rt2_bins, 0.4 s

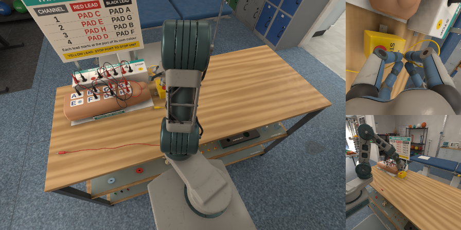R 646 -14 932, 60 8 -80, 71 -50 49, 14, tips 0 -15 156, 18 0 157, 0 18 157, -13 0 155. Base. Head -18 56. Camera 8 141 1526, 53 -17 -83, -31 -95 0

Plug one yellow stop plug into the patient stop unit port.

0 128 128 118 128 127 128 238 128 128 128 128 128 128 128 128 128 128 128 128 128 128 128 128 128
